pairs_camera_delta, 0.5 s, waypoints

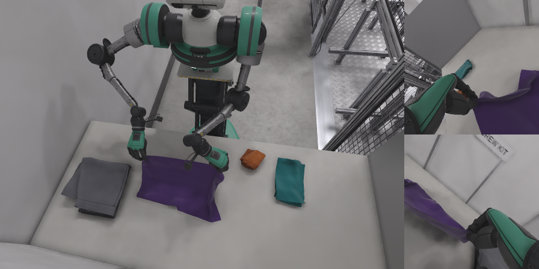R -279 112 1086, 6 79 62, -9 62 -78, 0, tips 15 44 124, 22 53 126, 3 48 126, -12 47 122, -28 49 110. L 80 159 1024, 15 50 85, -92 -25 31, 0, tips 14 -40 125, 22 -51 126, 9 -53 127, -13 -48 121, -28 -49 109. Base. Camera 1950, -8 -49 -87

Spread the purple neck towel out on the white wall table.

R: position x=+9 y=-20 z=+45 rotation rx=-1.9 ry=-0.1 rz=+0.2 thumb thumb_x=+5 thumb_y=+36 thumb_z=-21 index index_x=-3 index_y=-25 index_z=-12 middle middle_x=+2 middle_y=-12 middle_z=-7 ring ring_x=+0 ring_y=+0 ring_z=+0 little little_x=+0 little_y=+1 little_z=+0 | L: position x=+12 y=-19 z=+44 rotation rx=+0.4 ry=-2.9 rz=-2.8 thumb thumb_x=+7 thumb_y=-41 thumb_z=-23 index index_x=-4 index_y=+25 index_z=-13 middle middle_x=-4 middle_y=+15 middle_z=-8 ring ring_x=+0 ring_y=+0 ring_z=+0 little little_x=+0 little_y=+0 little_z=+0 | base forward=+0 left=+0 turn_left=+0.0
